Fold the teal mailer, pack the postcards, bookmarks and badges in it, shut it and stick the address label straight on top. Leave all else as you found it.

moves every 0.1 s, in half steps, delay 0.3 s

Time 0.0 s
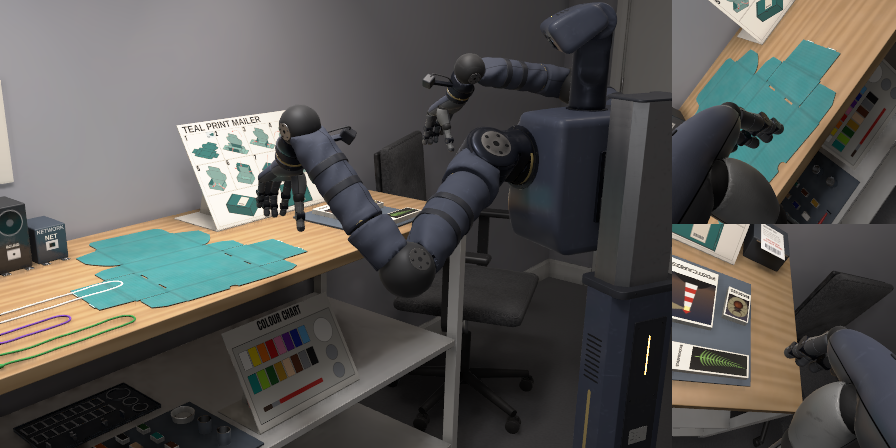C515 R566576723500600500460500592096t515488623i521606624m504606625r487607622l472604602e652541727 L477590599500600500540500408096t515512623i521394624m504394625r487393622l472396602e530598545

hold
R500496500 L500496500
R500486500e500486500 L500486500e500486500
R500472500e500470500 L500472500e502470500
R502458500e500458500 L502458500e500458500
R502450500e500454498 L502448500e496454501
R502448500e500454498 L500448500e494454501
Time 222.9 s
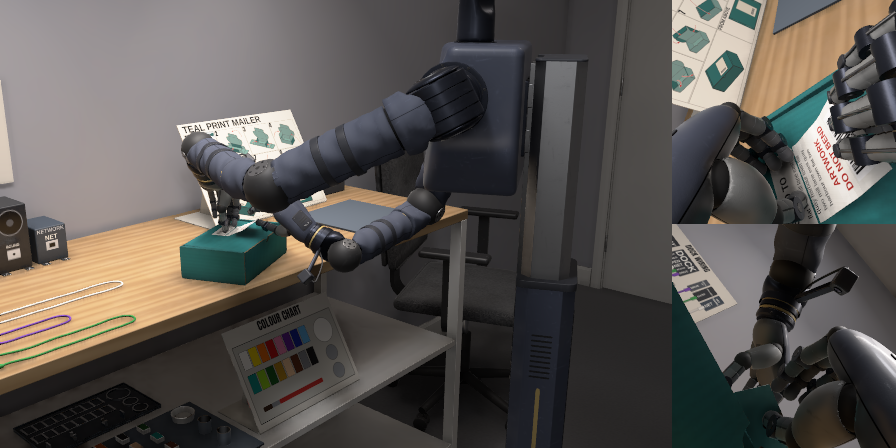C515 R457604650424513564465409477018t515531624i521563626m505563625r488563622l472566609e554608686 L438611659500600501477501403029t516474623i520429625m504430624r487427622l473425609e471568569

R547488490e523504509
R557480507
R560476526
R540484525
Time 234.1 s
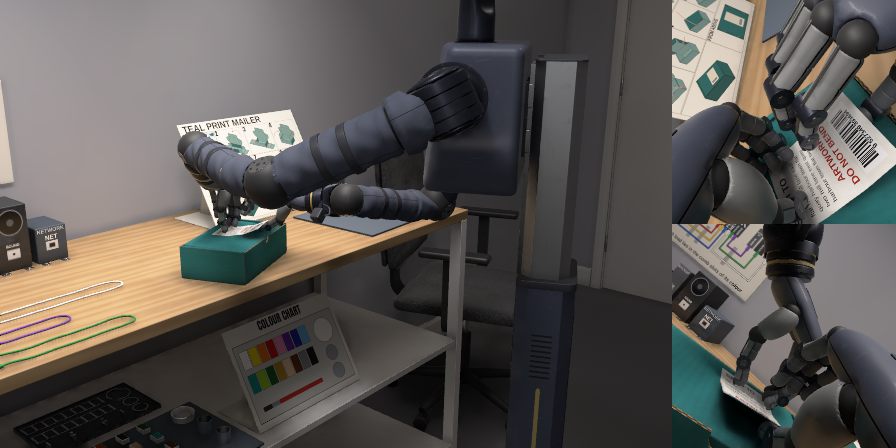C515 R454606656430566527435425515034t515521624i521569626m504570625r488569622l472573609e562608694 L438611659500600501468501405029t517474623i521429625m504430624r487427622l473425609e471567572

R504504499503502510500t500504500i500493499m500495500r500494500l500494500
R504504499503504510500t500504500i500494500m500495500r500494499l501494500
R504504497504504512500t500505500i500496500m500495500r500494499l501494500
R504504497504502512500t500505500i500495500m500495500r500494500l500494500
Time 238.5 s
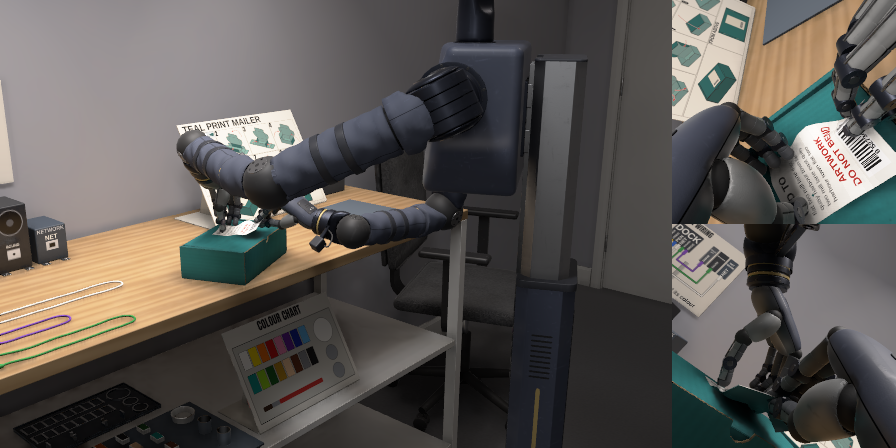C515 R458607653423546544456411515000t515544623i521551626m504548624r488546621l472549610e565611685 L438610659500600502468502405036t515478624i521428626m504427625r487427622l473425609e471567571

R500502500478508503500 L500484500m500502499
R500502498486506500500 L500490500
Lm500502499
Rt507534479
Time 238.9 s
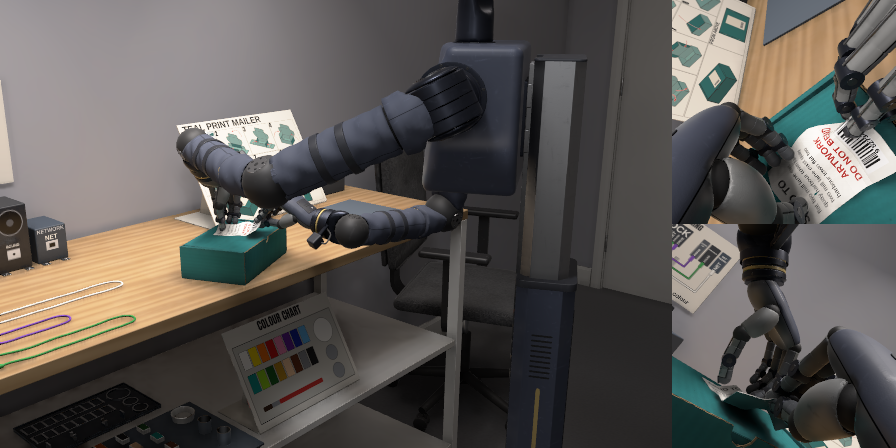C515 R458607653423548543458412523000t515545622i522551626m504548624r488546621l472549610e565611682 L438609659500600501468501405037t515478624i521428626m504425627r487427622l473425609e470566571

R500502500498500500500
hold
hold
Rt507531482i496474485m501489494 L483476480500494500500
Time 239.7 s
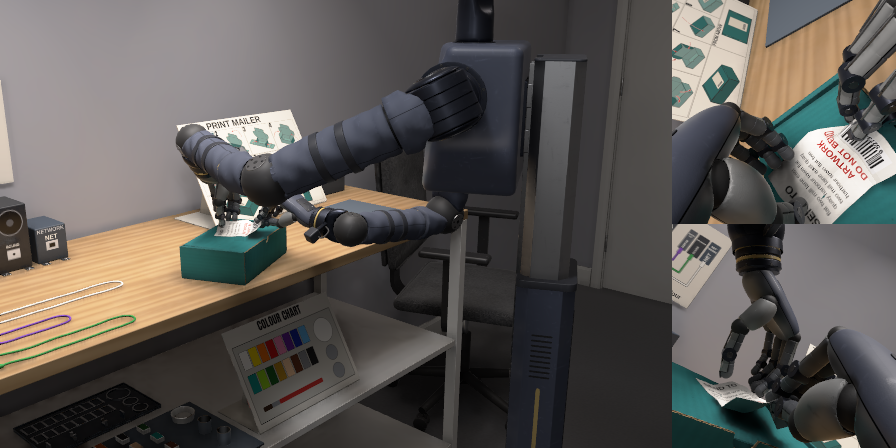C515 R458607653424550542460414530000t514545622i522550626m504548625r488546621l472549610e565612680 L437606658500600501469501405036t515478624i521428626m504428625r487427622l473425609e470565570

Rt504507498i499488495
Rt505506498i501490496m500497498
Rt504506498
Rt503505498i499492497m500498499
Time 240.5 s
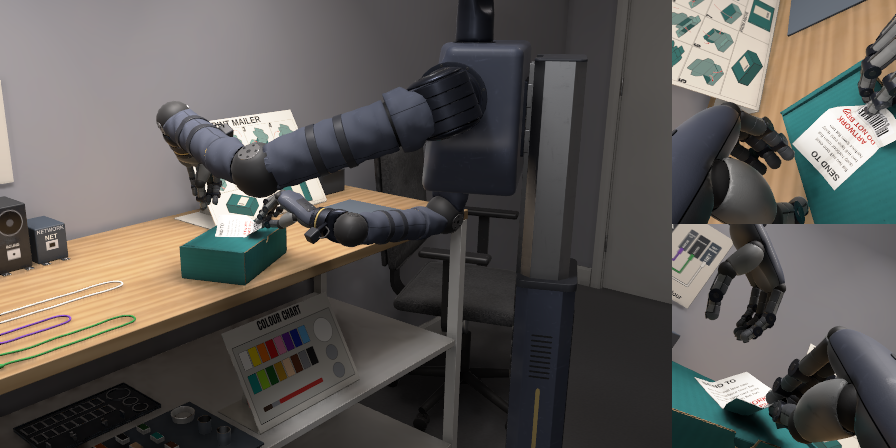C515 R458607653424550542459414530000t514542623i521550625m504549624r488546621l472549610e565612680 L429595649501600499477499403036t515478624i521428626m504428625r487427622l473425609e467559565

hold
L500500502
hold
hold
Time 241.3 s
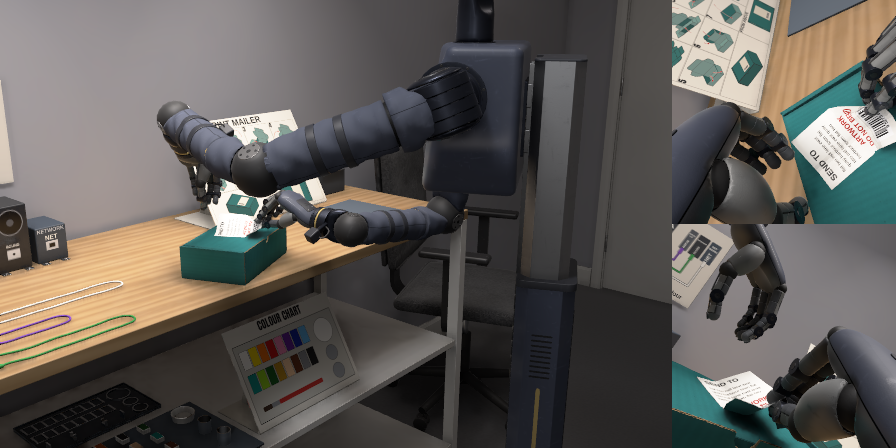C515 R458607653424550542459414530000t514542624i520550625m504549625r488546621l472549610e565612680 L429594649500600499477499403036t515478624i521428626m504428625r487427622l473425609e467559565

R495498505511490494500t500497500i500505501m500503500r500503500l500503500
R494498503513488494500t500496500i500506501m500504500r500505500l499505500
R494494501513488494500t501492500i500512500m500511501r500508500l500512500
R496494501510490497500t501491500i500512500m500509500r500513501l500509500
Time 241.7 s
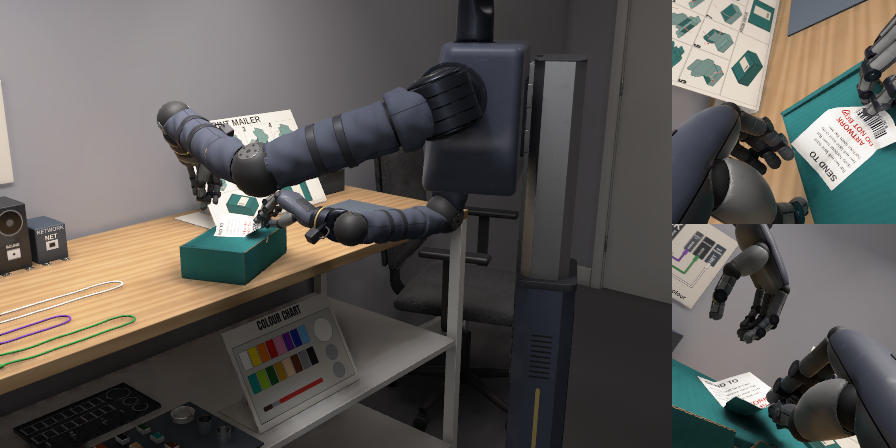C515 R458607653424550541457414526000t514541624i521551626m504549625r488547621l472549610e565611681 L429594649500600499477499403036t515478624i521428626m504428625r487427622l473425609e467559565

R498498500506494497500t501491500i500510500r500509500l500506500
Rt501494500i500503500r500506500l500504500
Rt501496500m500501500
hold
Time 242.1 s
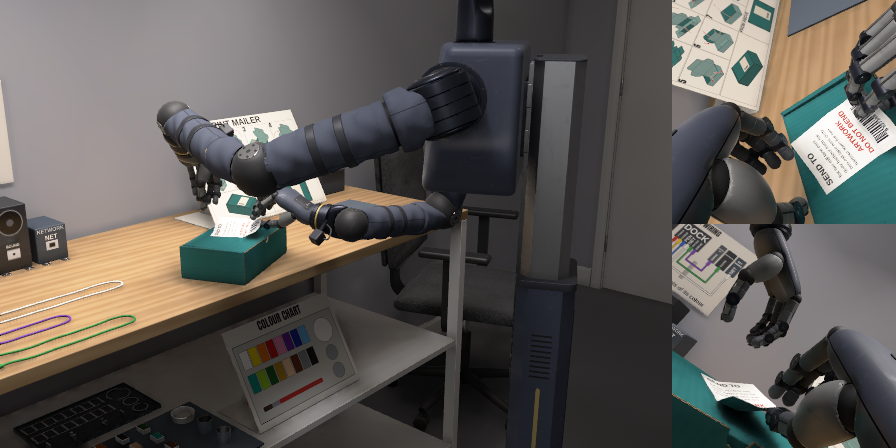C515 R456606653423550539452413515011t514533624i520558626m504559625r488556622l472560610e565610686 L429595649501600499477499403036t515478624i521428626m504428625r487427622l473425609e467559565

Rt501500500
hold
Rt500502500
R502500500t500502500
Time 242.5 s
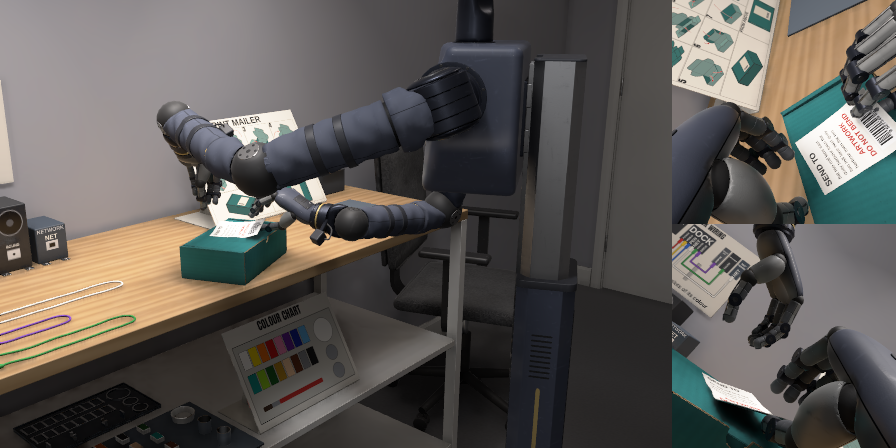C515 R456606653423550539451414514020t515527624i520562626m504561625r488562622l472563610e565610687 L429595649501600499477499403036t515478624i521428626m504428625r487427622l473425609e467559565

Rt500502500
R502498500t500502500
Rt499502500
hold
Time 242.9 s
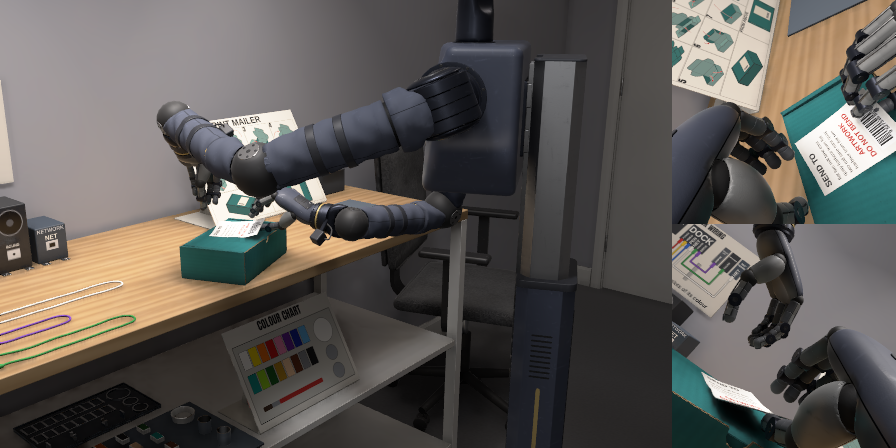C515 R456606653423550539451414514018t516528624i520562626m504561625r488562622l472563610e565610687 L429595649501600499477499403036t515478624i521428626m504428625r487427622l473425609e467559565

hold
hold
R500500500498502500500
R500498502490508501500
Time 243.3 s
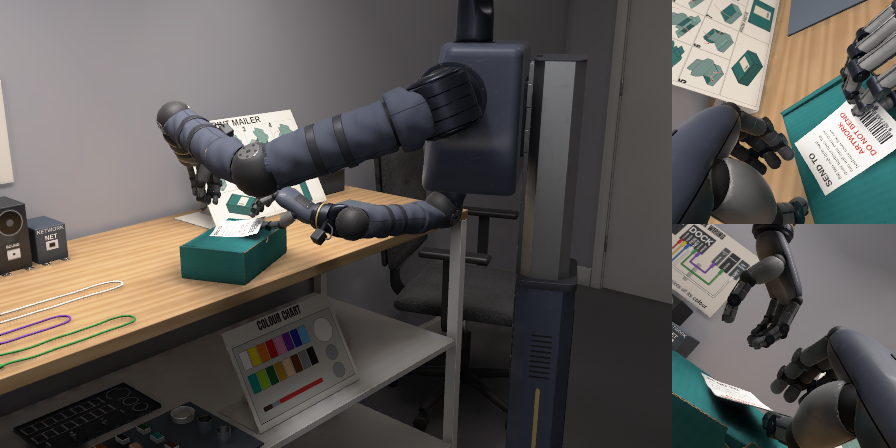C515 R457606653423550539451414514016t515530624i520562626m504561625r488562622l472563610e565610687 L429595649501600499477499403036t515478624i521428626m504428625r487427622l473425609e467559565

R501498506480514501500
R501500508474520501500
R501502508472520502500
R501504504481514494500t500500501
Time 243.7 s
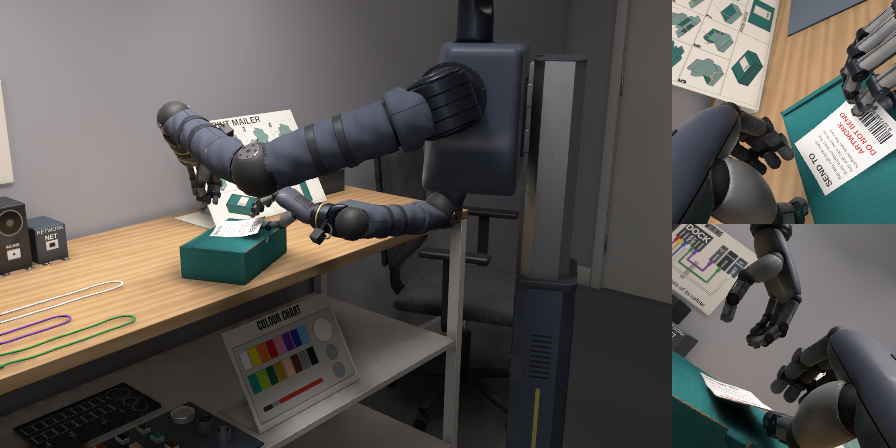C515 R457606654423551540452414517016t515531624i520562626m504561625r488562622l472563610e565611686 L429595649501600499477499403036t515478624i521428626m504428625r487427622l473425609e467559565

R500504500491504489500
hold
hold
R500500500
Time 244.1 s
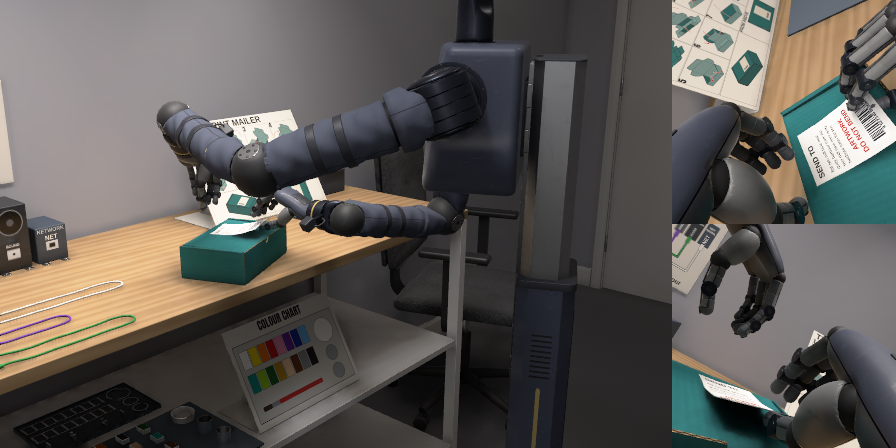C515 R457607655429558539455419538016t515531624i520562626m504561625r488562622l472563610e565612678 L429595649501600499477499403036t515478624i521428626m504428625r487427622l473425609e467559565

hold
R500500500500502500500 L501504504
R500500500496504501500t500500499 L505522520
R500500498492504501500e494500497 L511542535
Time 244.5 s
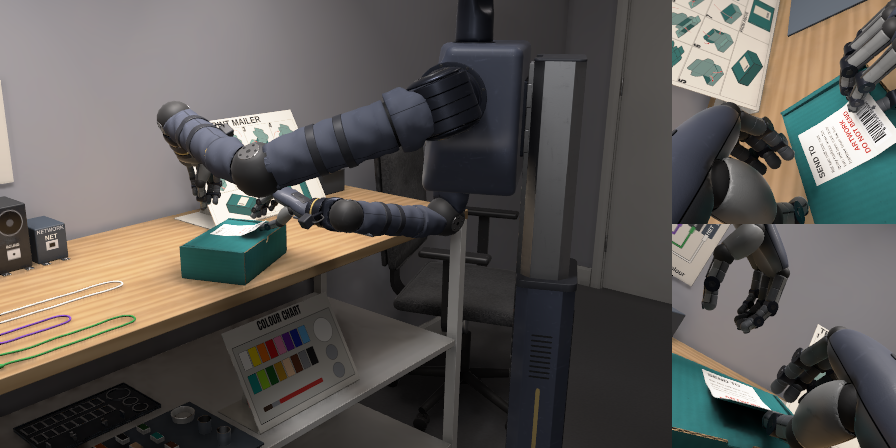C515 R457607655431561538452421539016t515531625i520562626m504561625r488562622l472563610e565612677 L429595649501600499477499403036t515478624i521428626m504428625r487427622l473425609e467559565

L514552545
L512552543
Rt500499500 L508546531
Rt500499500 L506540515
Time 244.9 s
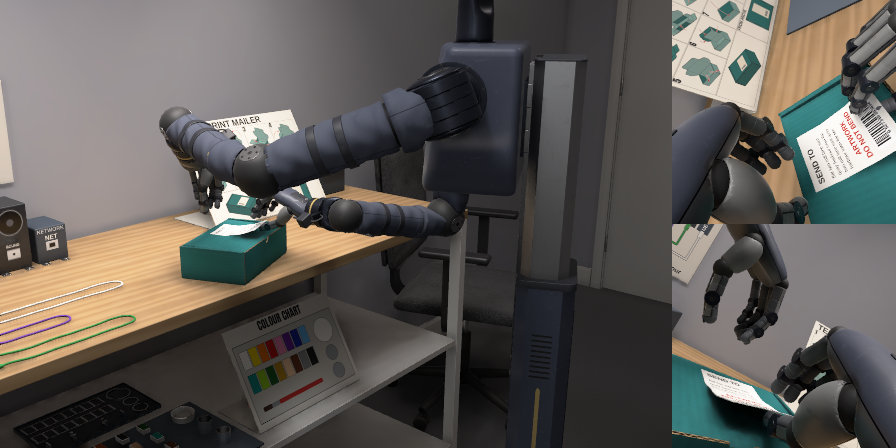C515 R457607655431562538454422542015t515531624i520562626m504561625r488562622l472563610e564612676 L430599653501600499477499403036t515478624i521428626m504428625r487427622l473425609e468561568

L503536504
L500532500
L500524498
Rt501500500 L499524496
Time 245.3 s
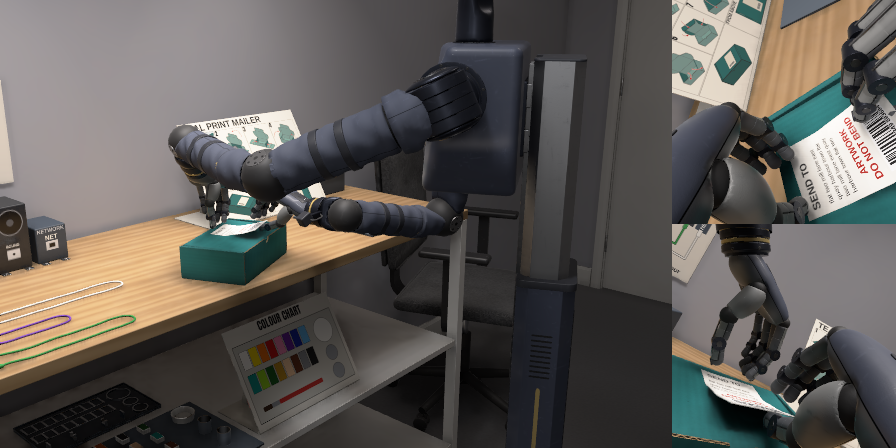C515 R457607655431562538454422543016t514530624i520562626m504561625r488562622l472563610e564612676 L432609659501600499476499403036t515478624i521428626m504428625r487427622l473425609e470564574

Li500498500
L499522496i500497500
R496502503 L501508496t501500501m500498500
R494504503t500502500 L505492493
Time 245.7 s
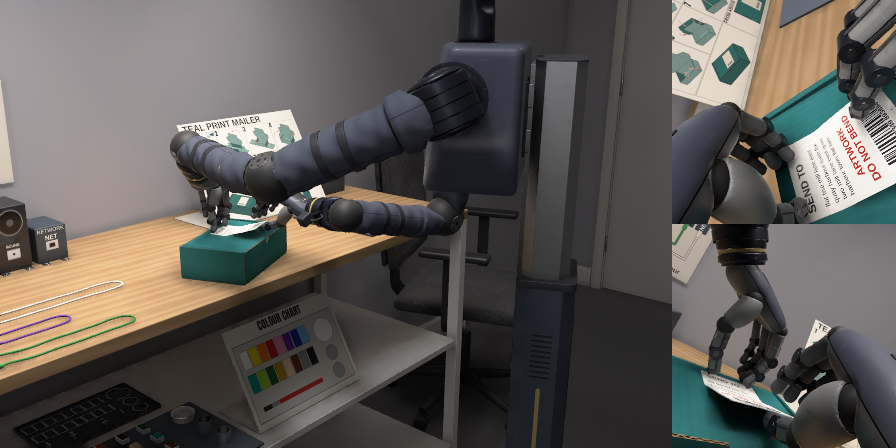C515 R457607655431562538454422543016t515530624i520562626m504561625r488562622l472563610e564612677 L433611660500600500476500403035t515479624i521430625m504429625r487427622l473425609e471565575

L521490489i500497501m501499501e496502470
L537496487i500499500e501510460
L533512490i500501500m500501500
L514524496
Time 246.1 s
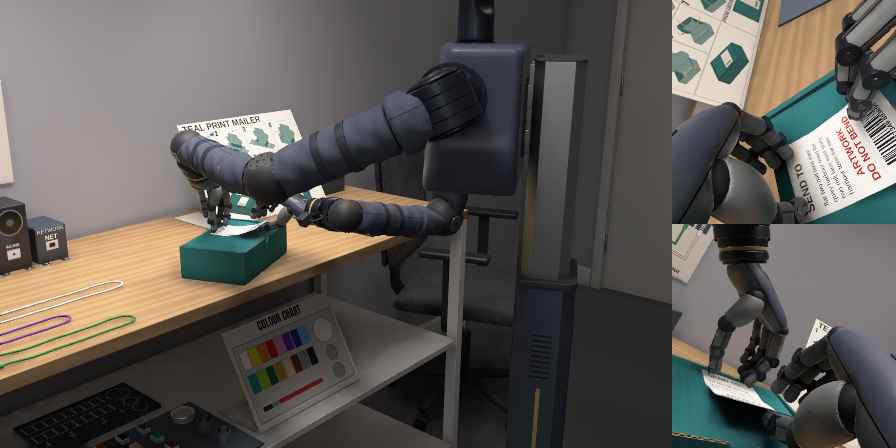C515 R457607655431562538454422543016t515530624i520562626m504561625r488562622l472563610e564612677 L433611660500600500477500403036t515478624i521428625m504428625r487427622l473425609e470565574

L500524500
L498524498
hold
Lt499498499
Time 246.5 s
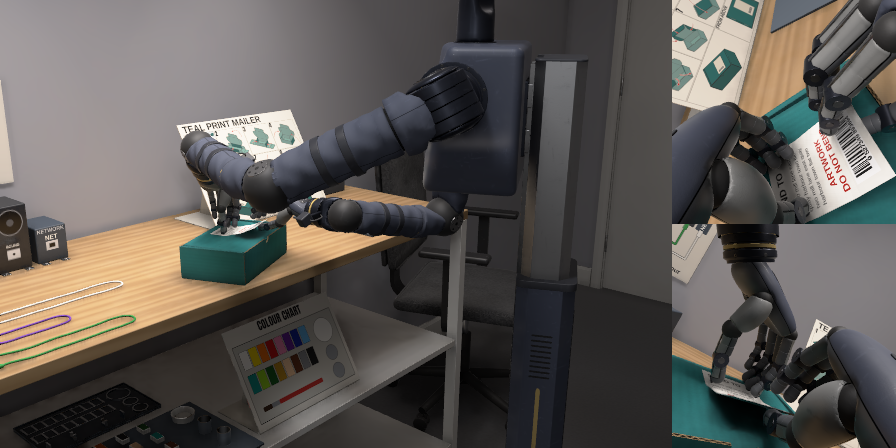C515 R457607655431562538454422543014t515532624i520562626m504561625r488562622l472563610e564612677 L438611658500600500477500403037t515479625i521427625m504428625r487427622l473425609e471567569

Lm500499501
hold
L497524496m500498501
Lt499497500
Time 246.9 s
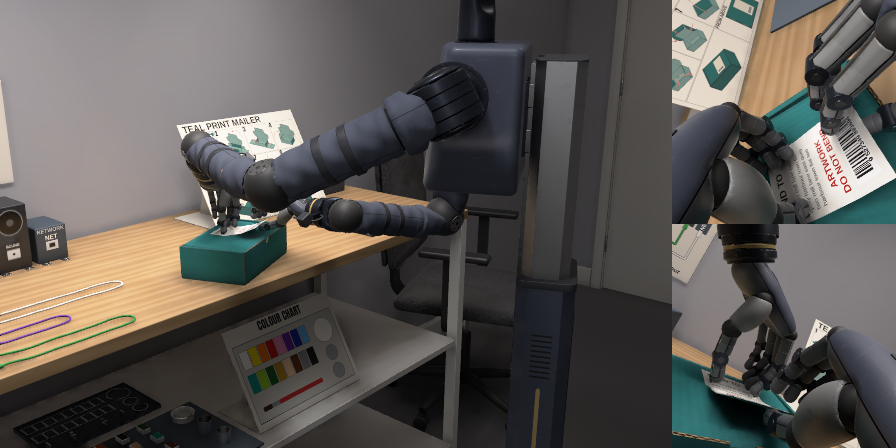C515 R457607655431562538454422543014t515532624i520562626m504561625r488562622l472563610e564612677 L438611658500600500476500403037t515480625i521428625m504428625r487427622l473425609e471567569

hold
Lt499496500
R494502503
R492504503 Lm500497502
hold
Lt499496500
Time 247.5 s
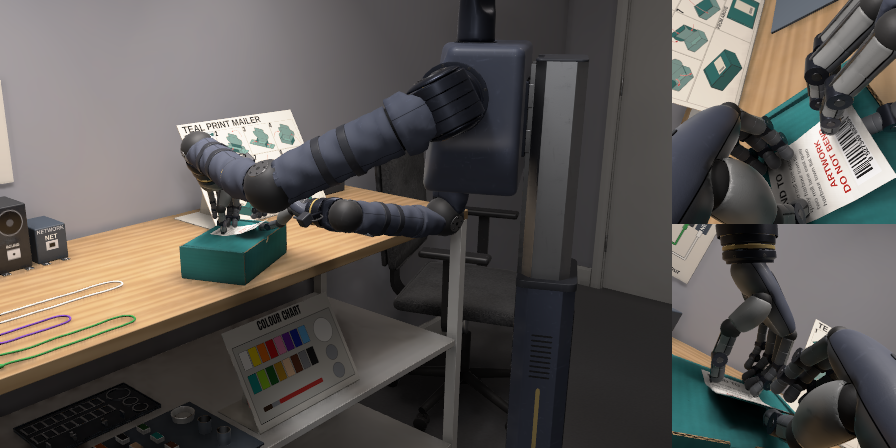C515 R457607655431562538454422543014t515532624i520562626m504561625r488562622l472563610e564612677 L438611658500600500477500403037t515480624i521427625m504428625r487427622l473425609e471568569

hold
hold
R500502502 Lt499495500i499501500
R504502499 Lm500497502
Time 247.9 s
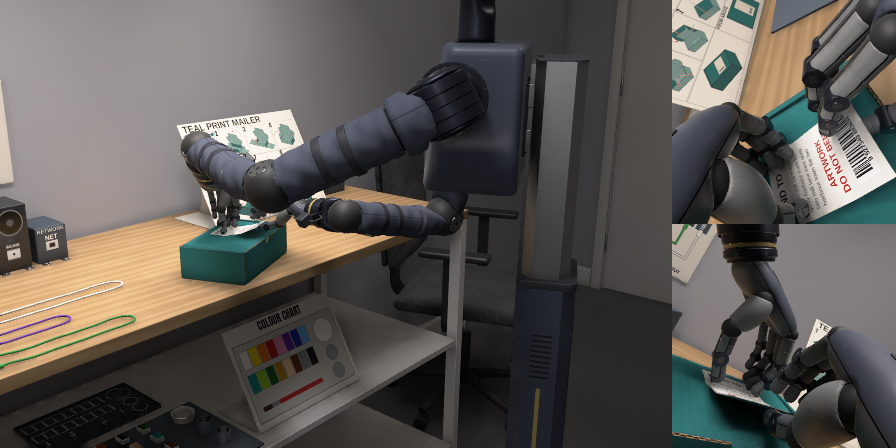C515 R457607655431562538454422543014t515532624i520562626m504561625r488562622l472563610e564612677 L438611658500600500477500403037t515480624i521427625m504428625r487427622l473425609e471568569

R510502497
R516500496
R527498492
R537494491 Lm500497502
R547488502
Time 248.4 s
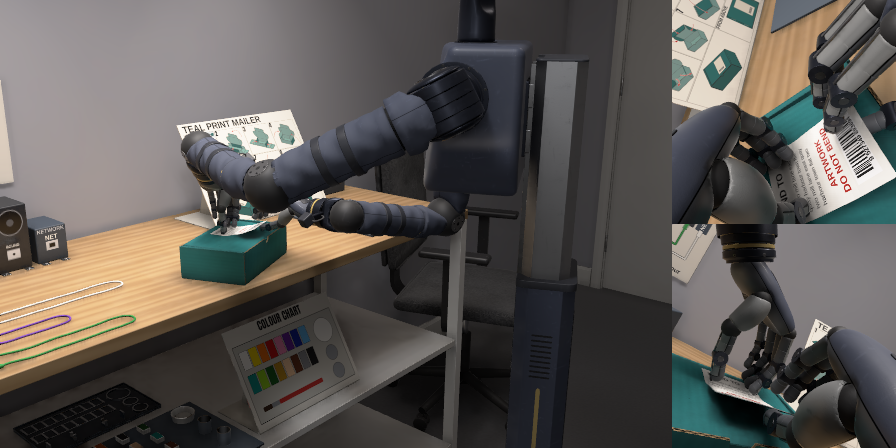C515 R458607654431562538454422543014t515532624i520562626m504561625r488562622l472563610e565612676 L438611658500600500477500403036t515479625i520428625m504428625r487427622l473425609e471568569

R550482514 Li501500500
R553480521 Lt498495499
R549480520
R528488512
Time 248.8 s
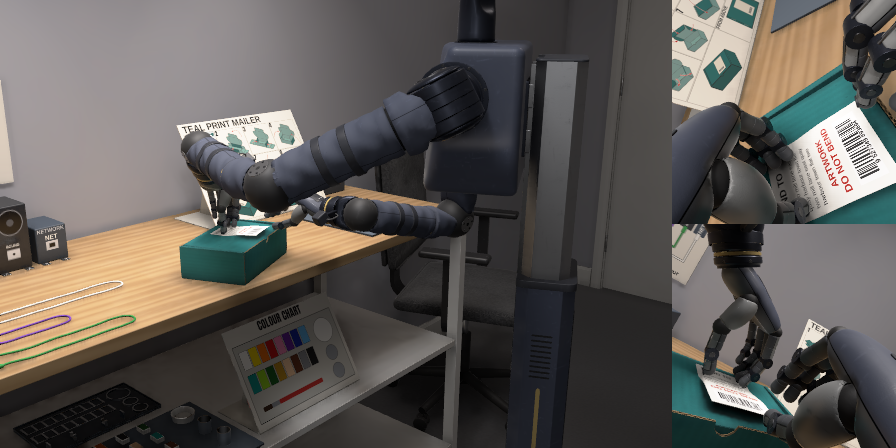C515 R467605653431562538454422543014t515532624i520562626m504561625r488562622l472563610e571613677 L438611658500600500477500403036t515479625i520428625m504428625r487427622l473425609e471568569

Lm500496502
R496502503
Li500499500
R499500504t500496500i501504499m500504500r500504500l500505500 L500522498498500498500
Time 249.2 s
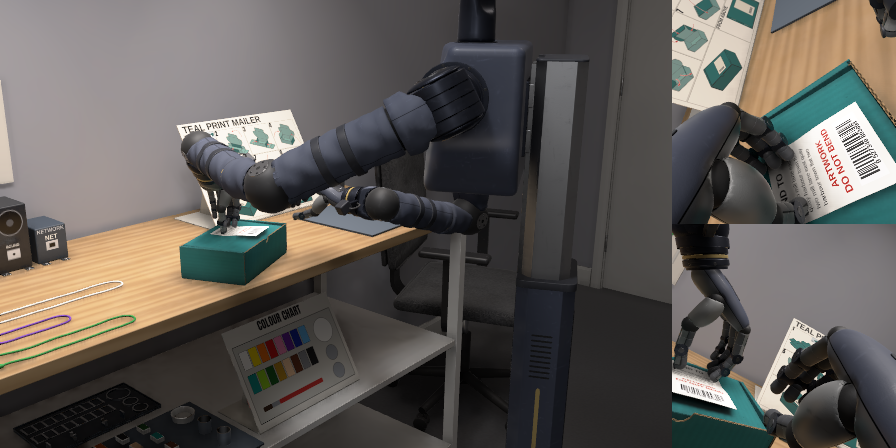C515 R477601656431562538454422543014t515532624i520562626m504561625r488562622l472563610e579612681 L438611658499600500477500403035t515478624i521428625m504428625r487427622l473425609e471568569

R515490508t500487500i501512499m500513500r500511500l500513500 L504506497498500502500t499497499m499496502
R532478512i500512500r500511500l500511500e520496515 L510492497501500506500
R527482509r500509500l501508499 L525490491501500506500t500501500
R512492502 L537496487t501503501m500499500
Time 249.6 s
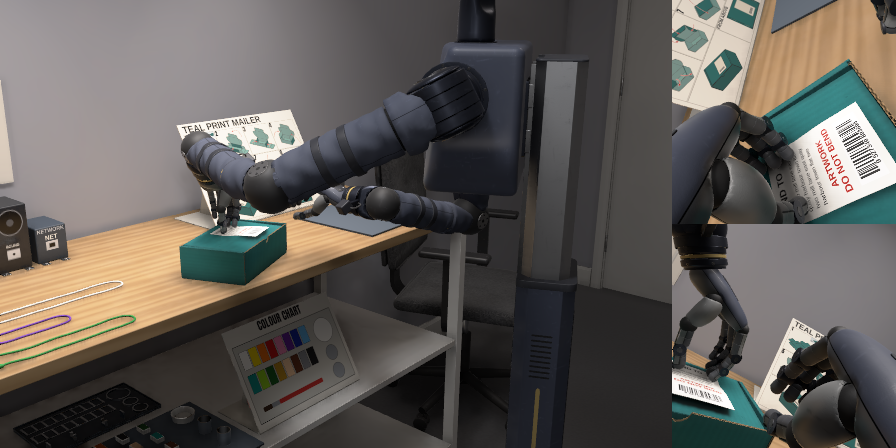C515 R477601656431562538454422543016t515532624i521562626m504562625r488563622l472565610e579612681 L438611658499600500477500403035t515478624i521428625m504428625r487427622l473425609e471568568

L527512490t501504501m501503499
L508524497
L498522500
Lm500502500
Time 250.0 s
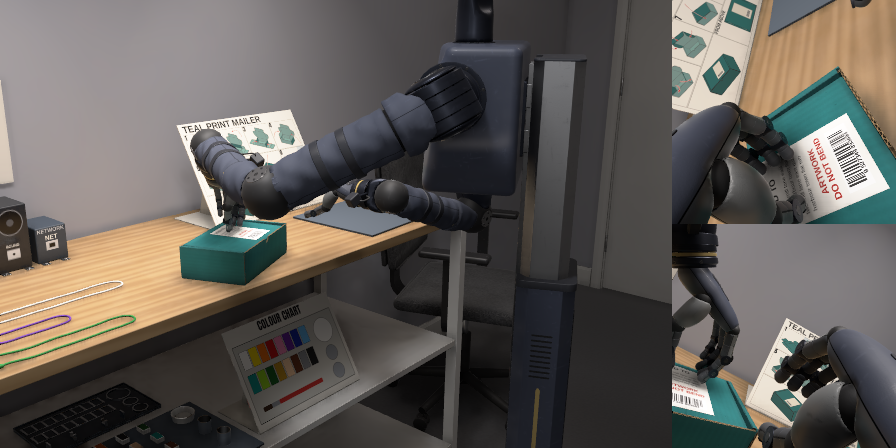C515 R482598658431562538454422543039t515520624i521574626m504574625r488575622l473576609e582612683 L443610656496600501477500403036t514476624i521427625m503424627r487427622l473425609e471569563

L498520498
L500516498
L501504496t500499500
L507490493
